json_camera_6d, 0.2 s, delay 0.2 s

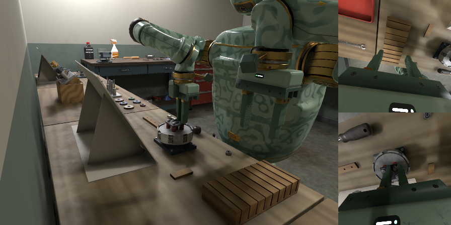R 43 19 722, -2 95 30, 48 27 -83, 17. L 186 29 452, -3 95 31, -52 -28 81, 60. Base. Camera 342, 2 -95 -31
{"right": {"position": [0.043, 0.019, 0.722], "rotation": [0.877, -0.128, 0.463, 0.480, 0.269, -0.835], "gripper": 0.017}, "left": {"position": [0.186, 0.029, 0.452], "rotation": [-0.855, 0.134, -0.501, -0.517, -0.280, 0.809], "gripper": 0.060}, "base": [0.000, 0.000, 0.000]}

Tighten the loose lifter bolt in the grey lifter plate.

{"right": {"position": [0.043, 0.018, 0.721], "rotation": [0.303, -0.280, 0.911, 0.953, 0.100, -0.286], "gripper": 0.017}, "left": {"position": [0.186, 0.029, 0.452], "rotation": [-0.855, 0.133, -0.501, -0.518, -0.280, 0.808], "gripper": 0.060}, "base": [0.000, 0.000, 0.000]}
